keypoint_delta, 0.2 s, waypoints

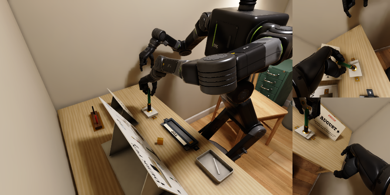R -10 460 1011, 0 100 0, -86 0 -52, 42, tips 15 8 124, 15 85 126, 6 44 74, -10 40 66, -22 39 60. L 4 488 751, 1 100 -1, 74 -1 -67, 19, tips 15 -30 124, 23 -64 125, 7 -64 125, -10 -41 65, -22 -40 59. Base. Camera 633, -2 57 82, 100 3 0

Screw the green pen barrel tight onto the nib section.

R500500500504500503496500498t500500500i500500500m500500500r500500500l500500499 L500500500502500517494500486t500500500i500500500m500500500r500500500l501501501 B500500500
